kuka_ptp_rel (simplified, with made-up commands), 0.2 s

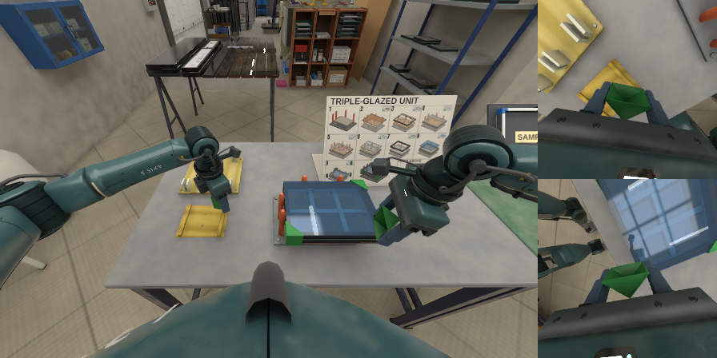R joints 75 75 -76 133 -89 83 -21, 334 -246 181, 4 18 -98, 98 -22 0, 57. L joints 66 35 -74 96 -110 92 3, 474 144 93, 2 -2 -100, -81 -58 0, 58. Torso joints 468. Base. Head 0 45. Camera 111 0 548, 71 0 -71, 0 -100 0

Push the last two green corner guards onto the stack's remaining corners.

R: PTP_REL {A1 -1.99, A2 6.38, A3 -0.10, A4 -0.29, A5 -0.67, A6 -2.82, A7 1.41}
R: GRIP(45.9)
L: PTP_REL {A1 1.18, A2 -2.81, A3 -0.83, A4 -2.65, A5 0.57, A6 -0.25, A7 -7.65}
L: GRIP(45.7)
